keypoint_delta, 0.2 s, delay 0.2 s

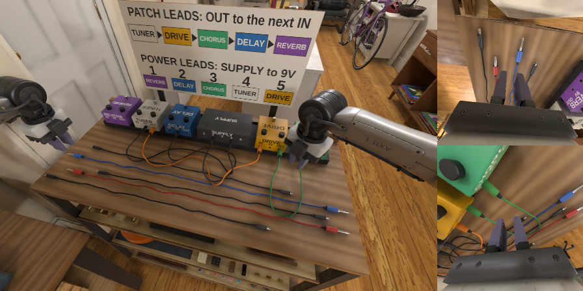R 225 424 339, 1 100 0, 64 0 -77, 17. L -473 424 403, 0 100 0, 29 0 96, 17. Base. Camera 517, 0 73 68, 100 0 0

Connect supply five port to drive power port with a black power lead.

R481500475514500507481501492 L530500539501500500500500500 B500500500
